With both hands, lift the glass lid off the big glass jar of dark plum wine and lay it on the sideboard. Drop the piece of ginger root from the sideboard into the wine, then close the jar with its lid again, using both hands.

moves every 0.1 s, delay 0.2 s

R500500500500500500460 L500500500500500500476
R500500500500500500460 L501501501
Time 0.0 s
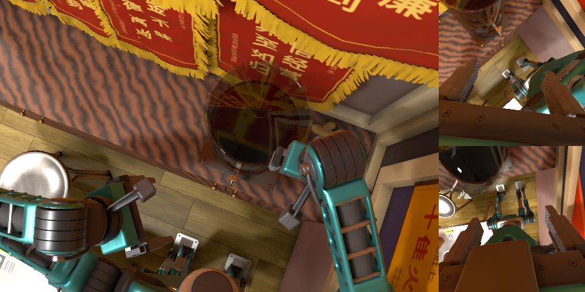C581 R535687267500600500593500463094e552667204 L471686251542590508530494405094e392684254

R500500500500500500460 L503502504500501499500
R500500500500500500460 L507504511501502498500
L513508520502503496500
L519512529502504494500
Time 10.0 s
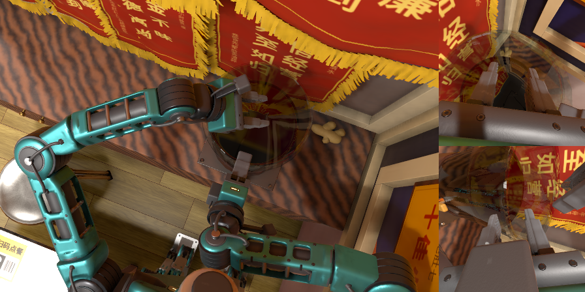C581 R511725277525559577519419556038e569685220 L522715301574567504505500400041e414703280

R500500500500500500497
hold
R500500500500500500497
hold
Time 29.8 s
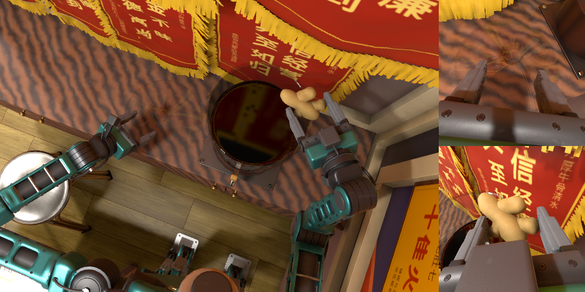C581 R539716306467535588592489538072e553768238 L445794312556567549566500425070e360737239

R468521496496494496500
R479515498497495497500
R489509499498497498500
R495505499
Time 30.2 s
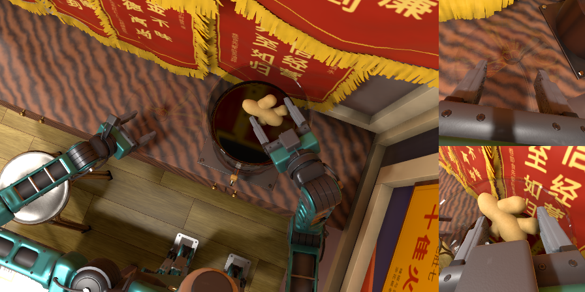C581 R524725304461542582587487547072e551772236 L445794312556567549566500425070e360737239

hold
hold
hold
R500500500499500500520
hold
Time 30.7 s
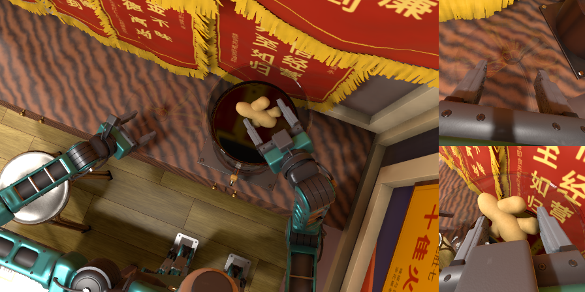C581 R522726304461543582586487548072e550772236 L445794312556567549566500425070e360737239

hold
hold
hold
hold
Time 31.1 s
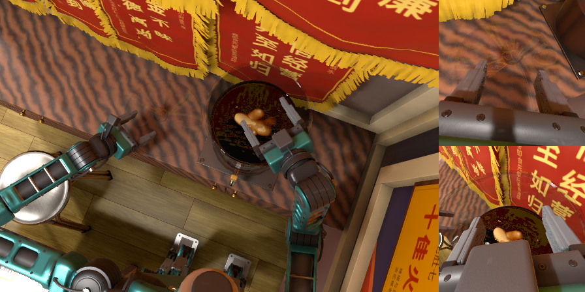C581 R522726304461543581587487548092e550772236 L445794312556567549566500425070e360737239

hold
hold
hold
R499498498501499500497
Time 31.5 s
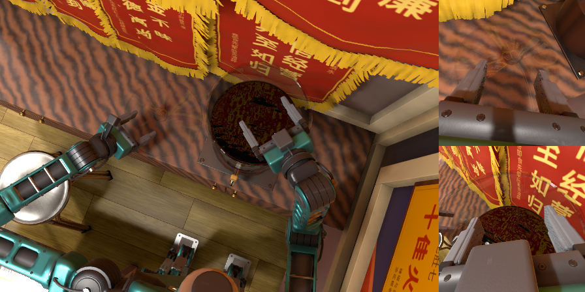C581 R522726304461543581586487548092e550772236 L445794312556567549566500425070e360737239

R496494496502499499500
R490487491505497497500e509493501
R482480485507495495497e512489503
R473475479510493491500
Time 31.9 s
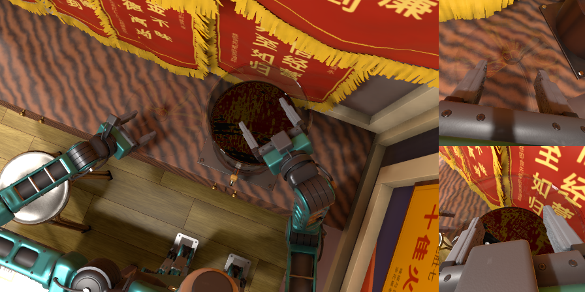C581 R520723302460541582585483550089e552771236 L445794312556567549566500425070e360737239

R462474477512490487497
R453482478512489483500e499479510
R450494481511489480497e505477508
R452509486508490477500e499482507
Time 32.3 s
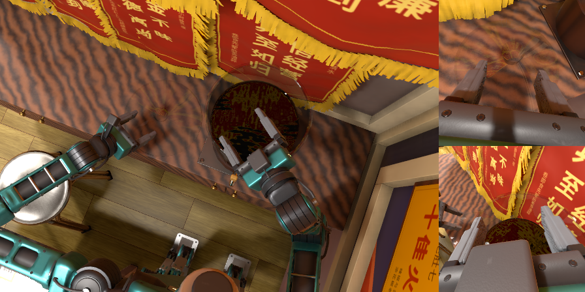C581 R504713292456536582572459556083e553763240 L445795312556567549566500425070e360737239

R453523491506491476497
R458535494504494477500
R465544495502496478497
R473551496500498479500
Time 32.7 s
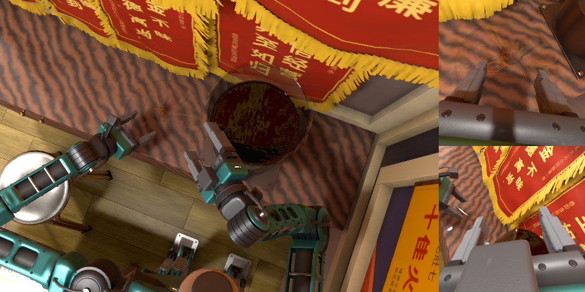C581 R483722288460543581545432558077e550757243 L445795312556567549566500425070e360737239

R479555496499500481497
R485557496498501484500
R489559495498501485497
R492559496498501487500
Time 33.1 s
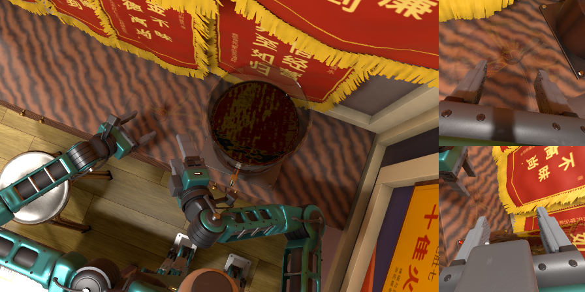C581 R473746286473553580523423559071e548760242 L445794312556567549566500425070e360737239

R493556498497500489497
R494547499498499492500
R495536499499499494497
R497522499499499496500
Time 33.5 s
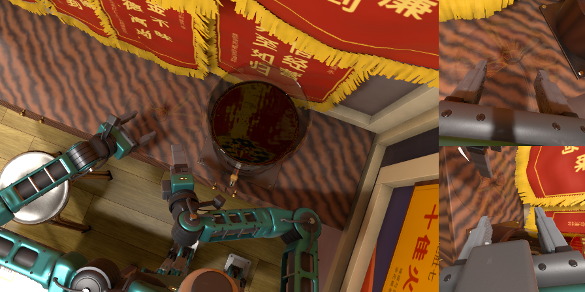C581 R470770285483559579510421561065e547767239 L445794312556567549566500425070e360737239

R498511500499500498497
hold
R499500500500500500497
hold
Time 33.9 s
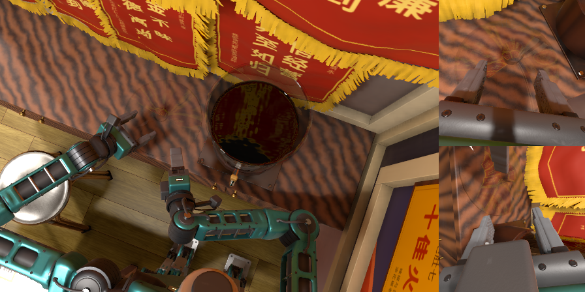C581 R469777285485561578507422562059e546769238 L445794312556567549566500425070e360737239

R500500500500500500497
hold
R501500500500500500497
R500501501
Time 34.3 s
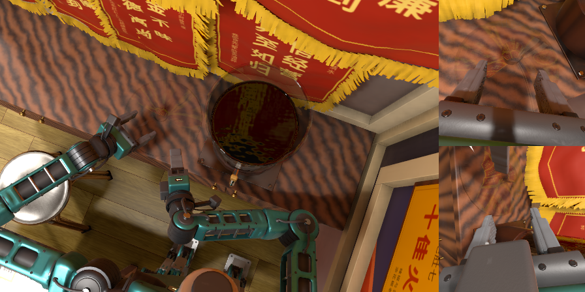C581 R469777285485561578506422562053e546769238 L445794312556567549566500425070e360737239

R499503501500499500497 L501502502
R498509500499499499500 L504505504
R497517501499499497497 L509509507
R495524502500498496500 L512513510
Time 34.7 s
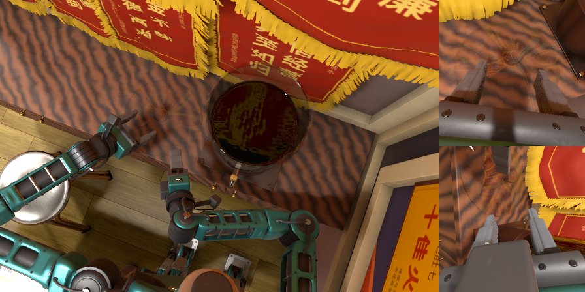C581 R469779285485561578505422562047e546769238 L446795313556567549566500425070e361736241

R493528503500497496497 L513516513
R492531505499496496500 L515515514
R491531505499495495500 L516511513
R491529505500495495500 L514507512
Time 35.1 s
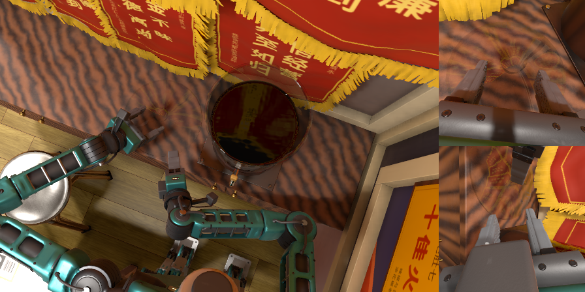C581 R466791287486563577498422563041e545772237 L452802318556567549566500425070e366736251

R491526505500496496500 L510504510
R492522504500496497500 L507503507e507497512
R495513503500497498500 L504502503
R498506501 L502500502
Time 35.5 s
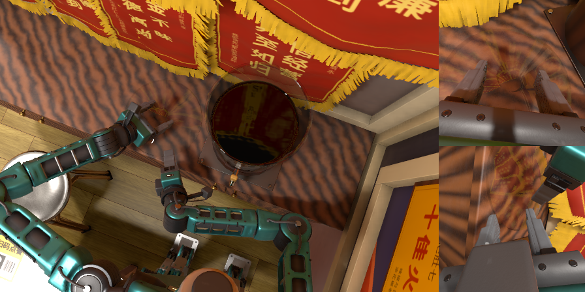C581 R462802289485564576489423563041e543774236 L457804322556567549566500425070e371735258

R499502500
hold
hold
L500500500500500500460
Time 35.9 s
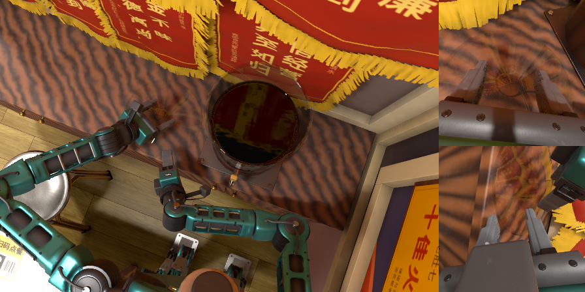C581 R461804289484564575487423562041e542775236 L457804323556567549566500425070e371735259

L499500500500500500460
L499500500500500500460
L500500500500500500460
L501500500500500500460
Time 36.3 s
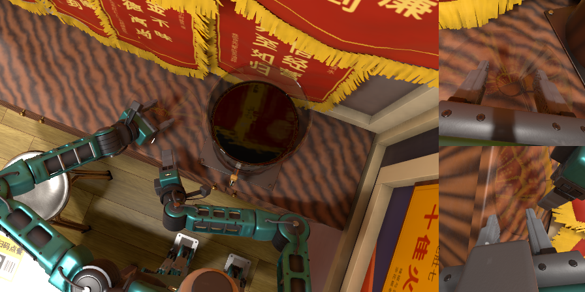C581 R461804289484564575487423563041e542775236 L457804323556567549566500425056e371735259

L500500500500500500460
L500500500500500500490
L500500500500500500490
L500500500500500500490
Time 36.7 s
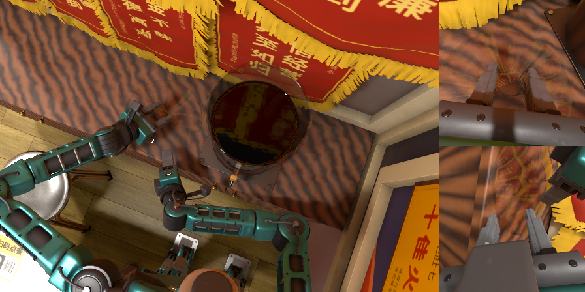C581 R461804289484564575487423562041e542775236 L457804323556567549566500425041e371735259

L500499500499500500500
L500497501497500500500
R499503503 L500495502496500499500
R499506506 L500495502495500499500e500498501
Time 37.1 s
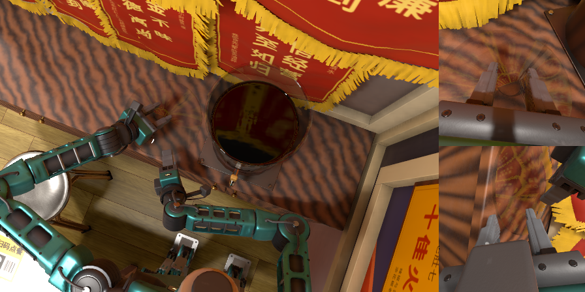C581 R461804289484564575487423563041e542775236 L457804323556568548566499425041e371734259

R498509509 L499495502496500499500e500500500
R497512512 L499496501497500499500
R497511512 L500497501498500499500
R498509509
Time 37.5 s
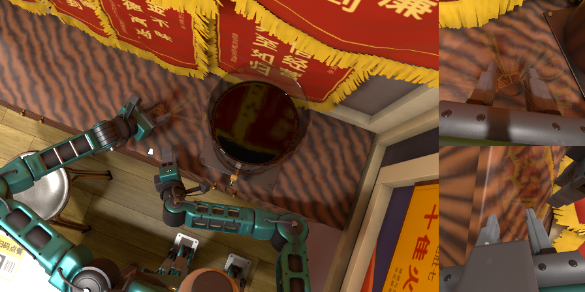C581 R461808293485564575487423563041e541775235 L457802324557570544566494425041e371734259

R499505504
hold
R500500500
hold
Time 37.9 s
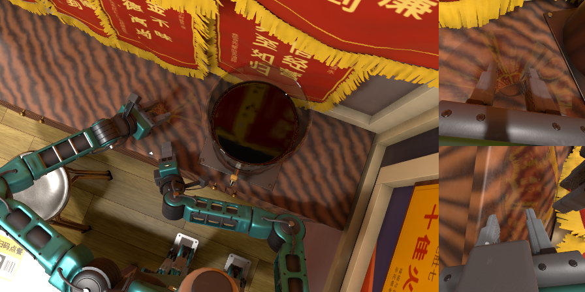C581 R460810296484564575487423562041e540776235 L457802324557570544566493425041e372734260

R500500500500500500497
hold
hold
R500500500500500500497
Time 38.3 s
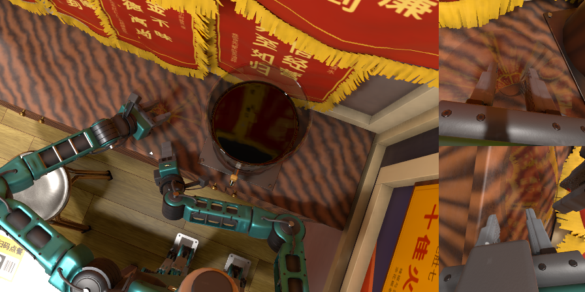C581 R460810296484564575487423562038e540776235 L457802324557570544566493425041e372734260

hold
R500500500500500500497
hold
R500500499500500500497
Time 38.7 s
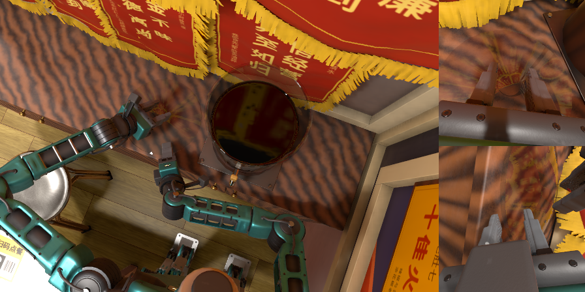C581 R460810296484564575487423563032e540776235 L457802324557570544566493425041e372734260

hold
R500500500500500500497
hold
R501500500500500500497
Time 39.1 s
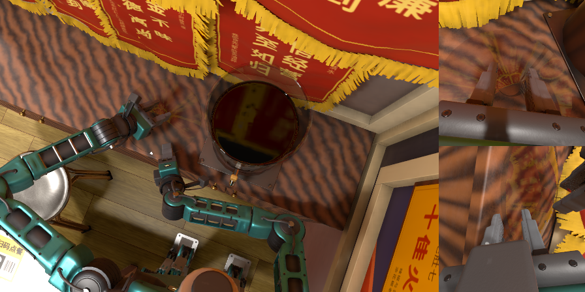C581 R460810296484564575487423563026e540776235 L457802324557570544566493425041e372734260

L500499499
R500500500500500500497
R500500500
hold
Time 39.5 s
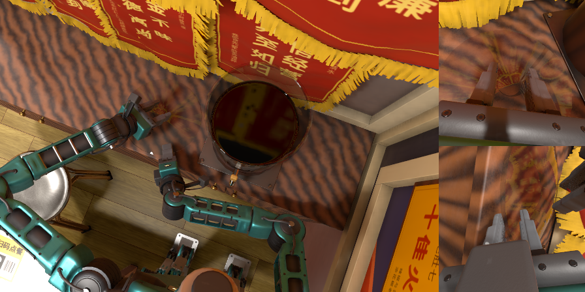C581 R460810296484564576487423562025e540776235 L457802324557570544566493425041e372734260

R500499500 L500498499
R500496500 L500495499
R500493500 L500492499
R500489500 L500488499
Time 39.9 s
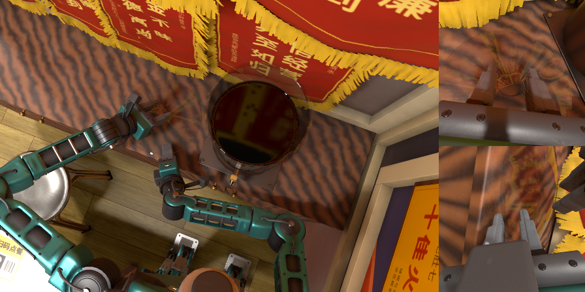C581 R460810296484564576487423562024e540775235 L457801324557570543566493425041e371733259

R500484500 L499482499
R500478501 L499475499
R500473501501500500500 L499470500501500500500
R500467501e499484509 L499464499
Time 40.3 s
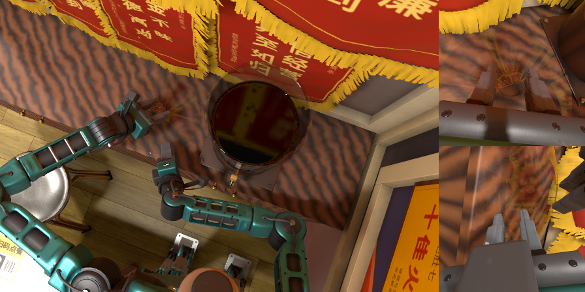C581 R460802296484563576487423562024e540773237 L457794324557570544566493425041e370733257

R499462501501500500500 L498459499501500500500
R498460501 L497456500502500500500
R498459501501501500500 L498455500
R499458502502501500500 L498454500502500500500
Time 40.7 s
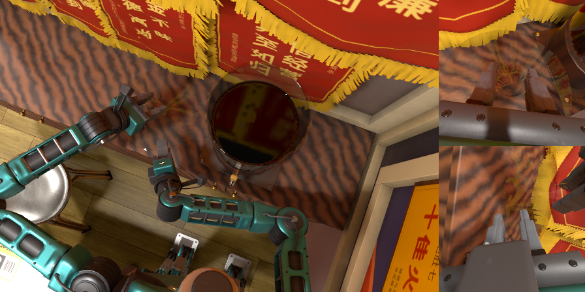C581 R459786296483562577488421561024e539766241 L456777324557569545566494425041e367731253

R499458502 L498454500502500500500
R498457501501501500500 L498453499
R497456501501502500500 L498452499502501500500
R497454502501502500500e489468508 L498451500502502500500
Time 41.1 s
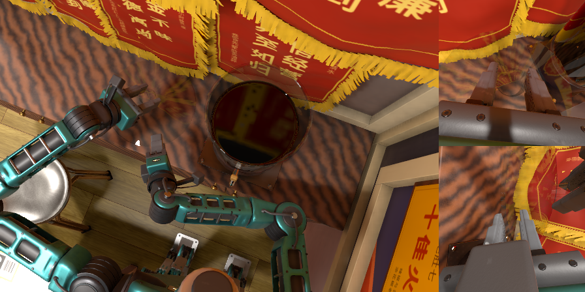C581 R458767296484560579488420559024e536757244 L455757324556569546566496425041e367729253

R496453502501503500500e492454509 L498450500501503500500e504485504
R495452501501504500500e493444506 L498449500501504500500
R495451501501505500500e492441502 L497447499501504500500
R495451501500505500500e490441497 L497448499501504500500
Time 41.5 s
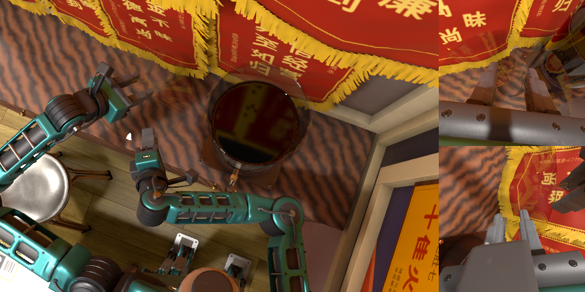C581 R456746297487558580491419557024e532738247 L454736324558568545562498422041e369723255

R496451501500505500500e490444492 L498449499501504500500
R499454501501505501500e494446488 L502451498502505500500
R503458499501505501500e496455487 L506455497502505500500
R512466496500506500500e503463487 L515464494501505500500
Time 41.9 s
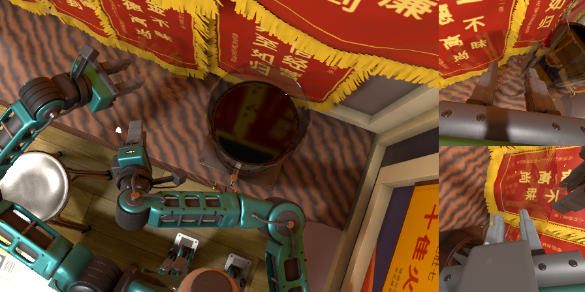C581 R453724296492557582494418557024e528713244 L454714324561567542557499418041e374715258

R521476493500507500500e511468488 L525474491501506500500
R531486491500507500500e523471488 L535484488501506500500
R538492489500507500500e529477489 L542490486500507500500
R541496487499508500500e531487493 L546494485500507500500
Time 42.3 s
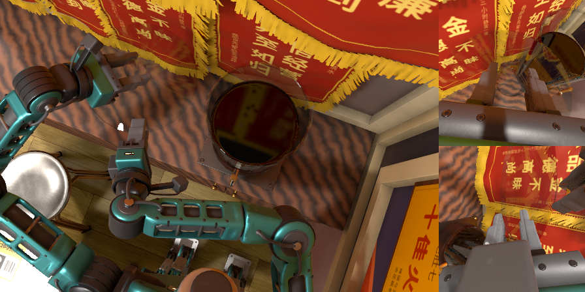C581 R461713293499556583499417556024e533699239 L464702320564567537550500413041e381707262

R542498487499508500500e530494495 L547496484500507500500
R542500487499508500500 L547498485500507499500
R541501487499508500500e529494492 L547500485500508499500
R541503488499509500500e529486485 L546502485500508500500
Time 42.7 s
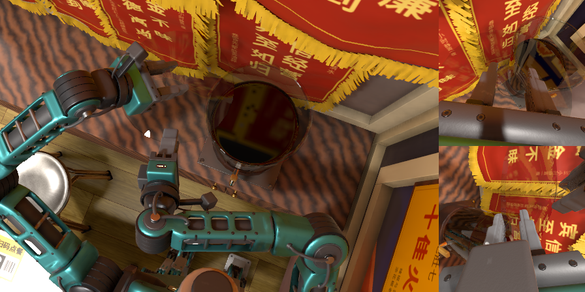C581 R479711287508556583506417555024e546695236 L485700313568567530540500408041e390701267

R541505488499509500500e529482480 L546503485500508500500
R541507488499509500500e528489482 L546505485500508500500
R539509489499509500500e526493484 L544507485500508500500
R535512491499508500500e523493484 L539511488500507500500
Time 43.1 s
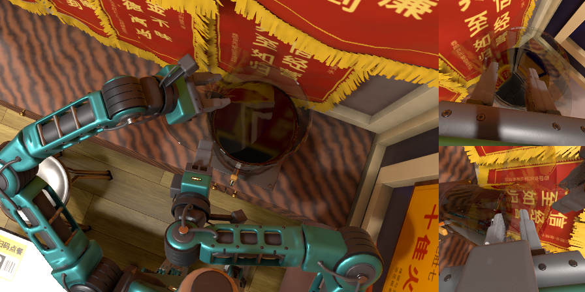C581 R496712281518556581513417554024e559689228 L505702307571567521529500404041e403696272

R529515492499506500500e519497488 L532513490500506500500
R521518494499504500500 L522517492500504500500
R513521497499503500500 L513519495
R507520499 L506518498500501500500
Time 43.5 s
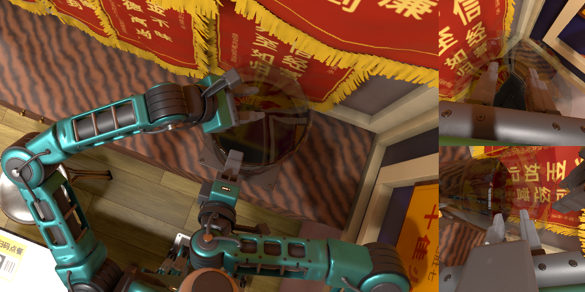C581 R508718277525556579517417553024e567688223 L520708302573567515520500402041e412696276

R504517499 L502515499
R502511500 L500510499
R502506500 L500505500
R501504501
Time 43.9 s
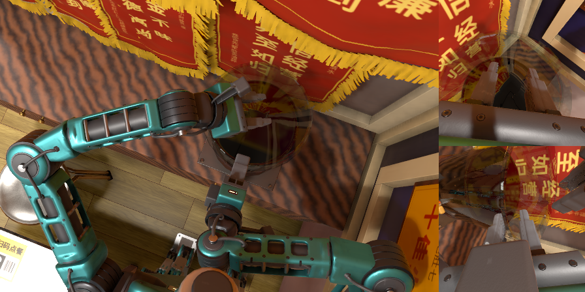C581 R510725276526556579518417553024e569690224 L522714301573567515520501402041e412698277

hold
hold
R501502500498500500514
hold
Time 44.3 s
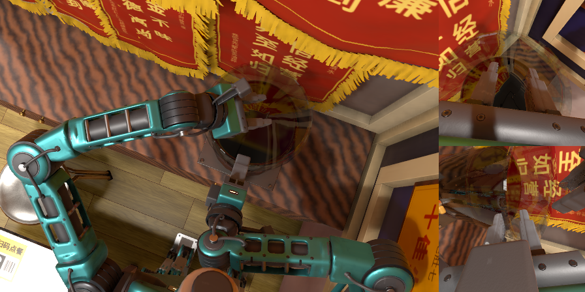C581 R510725276526556579518417553024e569690225 L522715301573567515519501402041e412698277

hold
R500501501
hold
R499499498 L499498501
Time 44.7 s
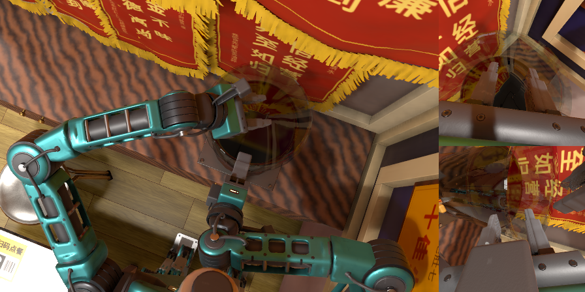C581 R511726277526557578518418554038e569691225 L522715301573567515519500402041e412698277

R498497496 L499496501
R497495493e497492495 L501495502
R497494491e496488492 L502496504
R498494492e497488491 L502498505
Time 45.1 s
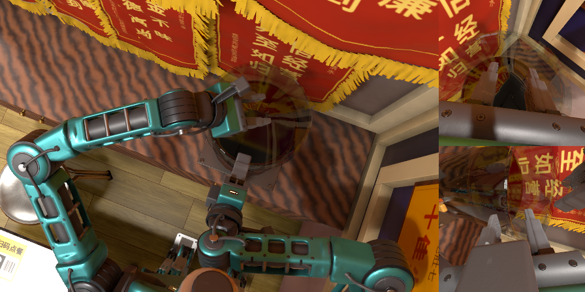C581 R510725275526557578518418554038e569689224 L522714302573567515520500402041e413698277

R498495494e497490492 L501500506
Re498494495 L501502504
R499499498 L500502501
L500502500
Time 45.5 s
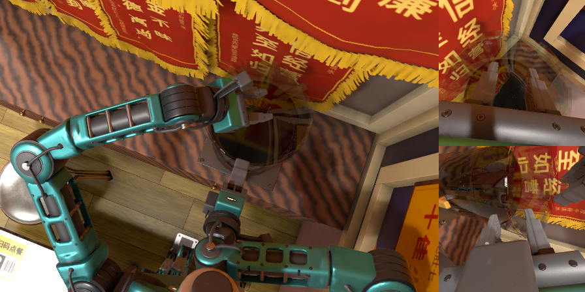C581 R509723272526557578518418554038e568685221 L522714304573567515519500402041e414698278

L499502500
R500500500
L499501499
hold
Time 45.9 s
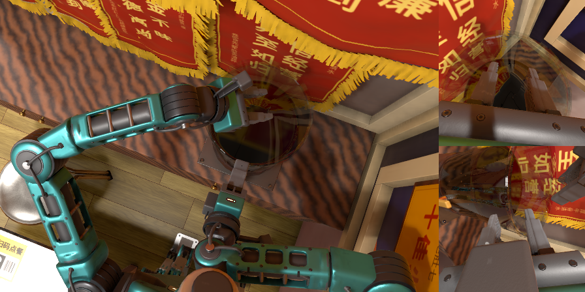C581 R509722272526557578518418554038e568685220 L522715304573567515520500402041e414699278

L500501500
L501502500500501500534
hold
hold
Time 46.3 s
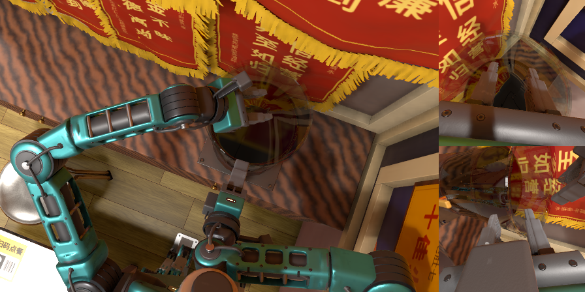C581 R509723272526557578518418554038e568685220 L522715304573567514519500402043e414699278

hold
hold
hold
hold
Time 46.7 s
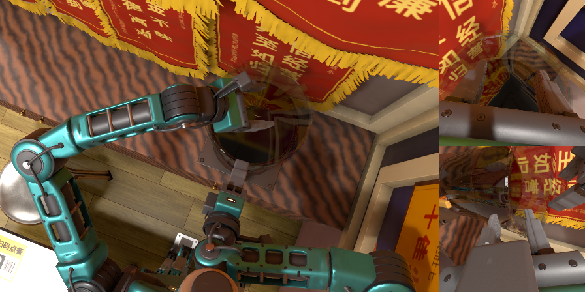C581 R509723272526557578518418554038e568685220 L523715304573567514519500402075e414699278

R498499500501501500500 L497498500
R495498500 L494495499
R490497501 L487488497
R486495501501501500500 L480480496
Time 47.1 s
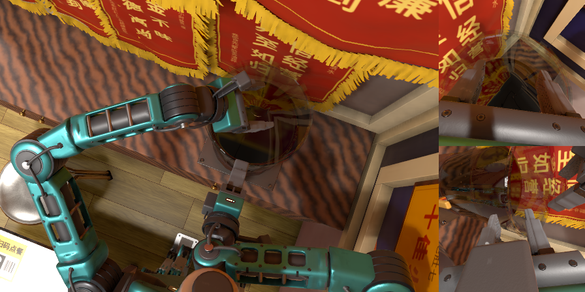C581 R508722272527556578518417553038e566684221 L521714304573567514519500402075e413699278

R483494501 L474474495
R481493501501502499500 L472471495
R480493502502502499500e475490500 L473472495
R479494502e476494502 L476475495
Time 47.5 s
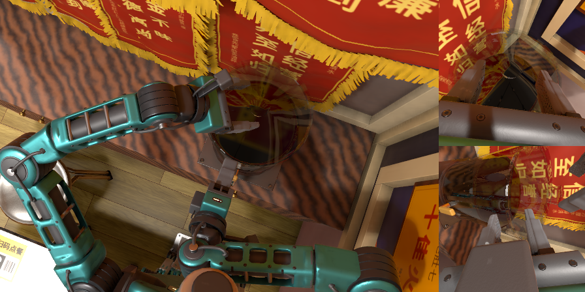C581 R501720273529555578519417552038e558682223 L511704302573567514519500402075e406697275

R481494501501501500500e480502509 L483482496
R484494501501502500500e483504509 L491489499
R488496502501501500500e487503506 L497496500
R492498501e492504505
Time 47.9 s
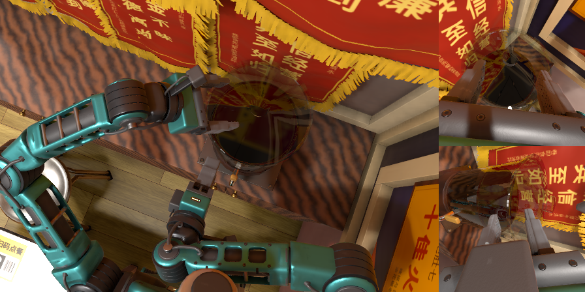C581 R493717273531553579520415550038e549681225 L503695300573567514519500402075e402696272

R496499500e496504504
hold
hold
hold
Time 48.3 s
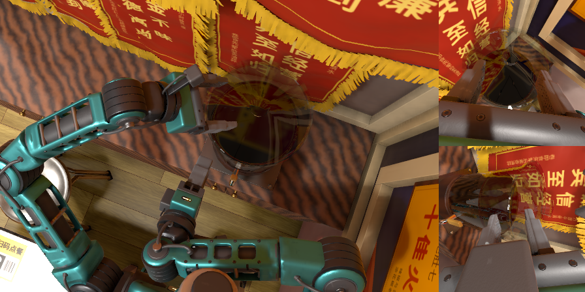C581 R490716274531553579520415549038e547683227 L503695300573567514519500402075e402696272

hold
hold
hold
hold
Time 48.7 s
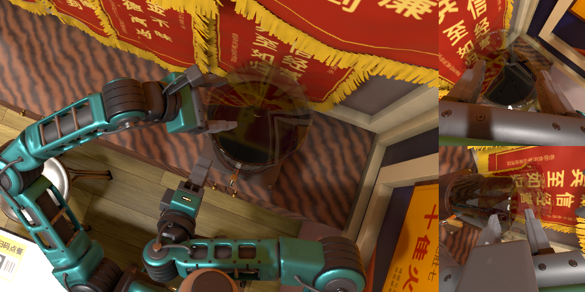C581 R490716274531553579520415549038e547683227 L503695300573567514519500402075e402696272

hold
hold
hold
hold
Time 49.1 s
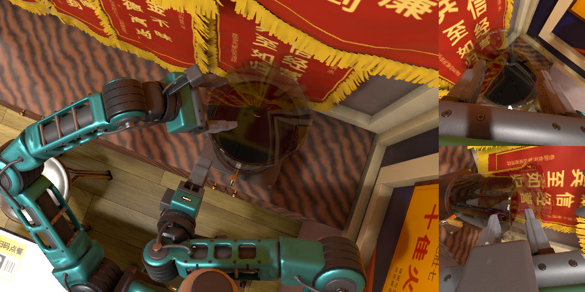C581 R490716274531553579520415549038e547683227 L503695300573567514519500402075e402696272

hold
hold
hold
hold
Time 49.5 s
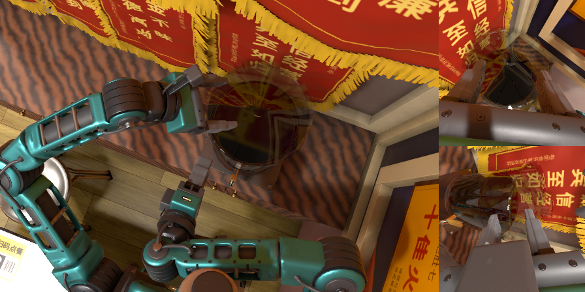C581 R490716274531553579520415549038e547683227 L503695300573567514519500402075e402696272

hold
